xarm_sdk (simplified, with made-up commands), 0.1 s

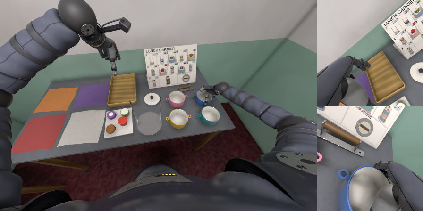R 587 -424 42, 1 0 -100, 99 -17 1, 96, tips 15 -21 117, 21 114 119, 4 112 121, -12 108 120, -28 106 101. L 567 113 380, 0 0 -100, -100 0 0, 96, tips 15 12 123, 23 -106 124, 6 -106 125, -10 -40 69, -21 -38 63. Base. Head -9 54. Camera 122 -11 657, 58 -9 -81, -15 -99 0
right.set_servo_cartesian([586.8, -424.0, 41.6, 179.7, -0.2, 80.3])
right.set_gripper_position(850)
right.move_thumb(15.2, -21.4, 117.5)
right.move_index(21.3, 114.3, 119.3)
right.move_middle(4.1, 111.9, 121.3)
right.move_ring(-12.2, 108.4, 120.4)
right.move_little(-27.9, 106.5, 100.8)
left.set_servo_cartesian([567.2, 113.1, 379.8, 180.0, 0.0, -90.0])
left.set_gripper_position(850)
left.move_thumb(15.2, 12.3, 123.0)
left.move_index(23.2, -105.5, 124.3)
left.move_middle(6.1, -106.2, 125.3)
left.move_ring(-10.1, -39.9, 68.9)
left.move_little(-20.9, -38.2, 63.1)
base.move(0.0, 0.0, 0.0)
head.move(-8.6, 54.4)

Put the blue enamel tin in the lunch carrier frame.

right.set_servo_cartesian([586.9, -424.1, 48.4, 179.9, -0.2, 80.2])
right.move_thumb(13.4, -16.2, 119.4)
right.move_index(20.3, 100.0, 124.2)
right.move_middle(4.1, 107.1, 123.1)
right.move_ring(-11.4, 104.2, 121.5)
right.move_little(-27.8, 106.7, 100.9)
left.set_servo_cartesian([566.7, 115.1, 377.7, 180.0, 0.0, -91.5])
left.move_thumb(15.1, 12.0, 123.1)
left.move_index(24.2, -104.5, 124.3)
left.move_middle(6.1, -105.2, 125.3)
left.move_ring(-10.1, -40.0, 67.3)
left.move_little(-20.9, -38.2, 61.4)
head.move(-8.6, 54.3)
